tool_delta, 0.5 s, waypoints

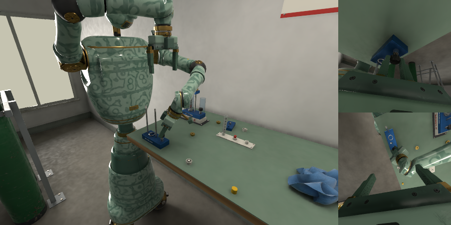R -23 83 661, 0 100 0, 76 0 66, 110. L -39 397 681, -45 89 14, -27 1 -96, 26. Base. Camera 467, 0 39 92, 100 1 0

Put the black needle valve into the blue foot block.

R499500500500500500500 L502501503554500604494 B500500500
